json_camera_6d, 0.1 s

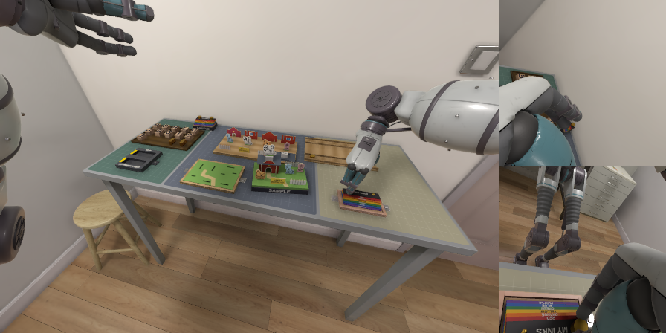R 324 62 579, 1 79 61, -70 44 -56, 5, tips 21 40 153, 24 76 155, 8 54 85. L -227 -266 355, 72 -25 65, 69 14 -71, 119, tips 21 14 152, 30 -130 154, 6 -130 154. Base. Camera 456, 0 -79 -62
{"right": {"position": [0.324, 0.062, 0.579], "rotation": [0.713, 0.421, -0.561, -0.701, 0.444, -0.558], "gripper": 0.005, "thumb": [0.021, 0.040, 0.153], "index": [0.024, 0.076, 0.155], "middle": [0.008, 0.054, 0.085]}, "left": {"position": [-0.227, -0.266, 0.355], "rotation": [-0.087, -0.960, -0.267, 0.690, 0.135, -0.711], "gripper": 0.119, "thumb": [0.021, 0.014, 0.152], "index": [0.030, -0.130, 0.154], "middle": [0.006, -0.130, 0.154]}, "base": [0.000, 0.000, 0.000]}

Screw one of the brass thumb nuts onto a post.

{"right": {"position": [0.323, 0.064, 0.579], "rotation": [0.307, 0.582, -0.753, -0.952, 0.189, -0.241], "gripper": 0.000, "thumb": [0.022, 0.045, 0.152], "index": [0.025, 0.071, 0.154], "middle": [0.008, 0.054, 0.086]}, "left": {"position": [-0.228, -0.266, 0.355], "rotation": [-0.087, -0.960, -0.267, 0.691, 0.135, -0.710], "gripper": 0.119, "thumb": [0.021, 0.013, 0.152], "index": [0.030, -0.130, 0.154], "middle": [0.006, -0.130, 0.154]}, "base": [0.000, 0.000, 0.000]}
